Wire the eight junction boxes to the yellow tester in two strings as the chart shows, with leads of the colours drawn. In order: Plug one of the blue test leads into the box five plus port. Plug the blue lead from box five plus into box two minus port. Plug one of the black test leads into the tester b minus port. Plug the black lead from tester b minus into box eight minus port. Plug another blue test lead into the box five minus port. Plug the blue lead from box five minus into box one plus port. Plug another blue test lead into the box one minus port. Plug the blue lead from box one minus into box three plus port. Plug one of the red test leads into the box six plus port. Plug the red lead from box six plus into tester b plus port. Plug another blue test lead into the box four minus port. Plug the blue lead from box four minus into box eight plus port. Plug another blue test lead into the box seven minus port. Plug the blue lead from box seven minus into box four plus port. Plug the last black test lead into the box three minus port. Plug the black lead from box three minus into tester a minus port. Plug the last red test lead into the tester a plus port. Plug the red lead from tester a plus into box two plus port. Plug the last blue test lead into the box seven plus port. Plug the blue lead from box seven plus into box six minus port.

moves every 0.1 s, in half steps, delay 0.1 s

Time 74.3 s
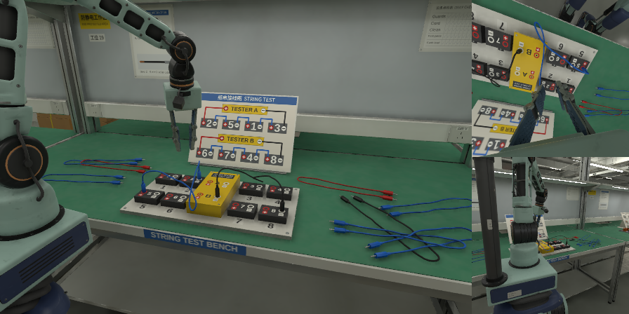C521 R461572468494598521404500471028e398466411

hold
hold
hold
R471500512
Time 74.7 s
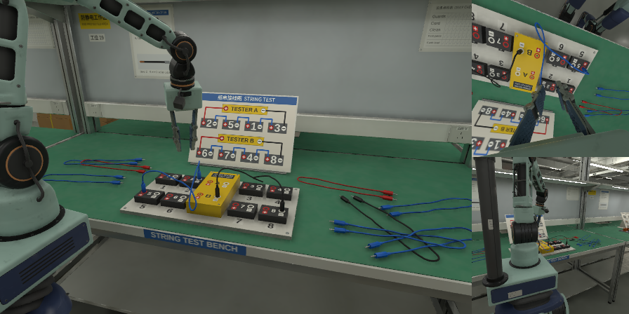C521 R462572468494598521404500471028e398466411

R440500525498498499500
R410498539487488495500
R391498550475476492500
R383498557465466484500
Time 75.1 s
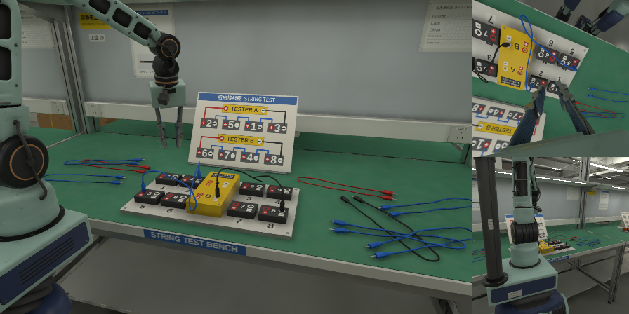C521 R447571474495599514406500465028e394465408

R385498558459460479500
R386498556459458475500
R384500555462458474500
R383500553465458471500
